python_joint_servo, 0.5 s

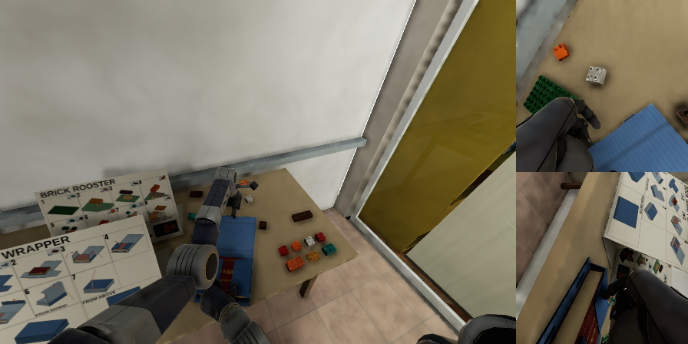R joints 21 -29 -61 104 -27 -29 -61, 339 97 807, 77 -10 -63, 14 99 2, 48, tips 12 4 124, 15 90 126, 6 43 74, -10 40 66, -21 39 59. L joints -18 59 12 33 -11 -76 2, 633 53 812, -37 7 -93, -91 15 37, 39, tips 15 -9 118, 16 -84 117, 6 -44 74, -10 -40 66, -21 -39 60. Torso joints 569. Base. Camera 116 -8 1444, 79 -6 -61, -7 -100 0
right.servo_j([0.358, -0.506, -1.066, 1.821, -0.467, -0.504, -1.068])
right.gripper.move(0.048)
right.move_thumb(0.012, 0.004, 0.124)
right.move_index(0.015, 0.090, 0.126)
right.move_middle(0.006, 0.043, 0.074)
right.move_ring(-0.010, 0.040, 0.066)
right.move_little(-0.021, 0.039, 0.059)
left.servo_j([-0.316, 1.034, 0.214, 0.573, -0.194, -1.334, 0.034])
left.gripper.move(0.039)
left.move_thumb(0.015, -0.009, 0.118)
left.move_index(0.016, -0.084, 0.117)
left.move_middle(0.006, -0.044, 0.074)
left.move_ring(-0.010, -0.040, 0.066)
left.move_little(-0.021, -0.039, 0.060)
torso.move(0.569)
base.move(0.000, 0.000, 0.000)

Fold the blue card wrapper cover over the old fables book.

right.servo_j([0.372, -0.490, -1.076, 1.798, -0.459, -0.521, -1.066])
right.gripper.move(0.046)
right.move_thumb(0.018, 0.007, 0.125)
right.move_index(0.021, 0.094, 0.126)
right.move_middle(0.006, 0.044, 0.075)
right.move_little(-0.021, 0.038, 0.060)
left.servo_j([-0.317, 0.970, 0.214, 0.561, -0.186, -1.261, 0.029])
left.gripper.move(0.037)
left.move_thumb(0.015, -0.011, 0.114)
left.move_index(0.015, -0.083, 0.114)
left.move_middle(0.006, -0.044, 0.075)
left.move_ring(-0.011, -0.040, 0.066)
left.move_little(-0.021, -0.038, 0.060)
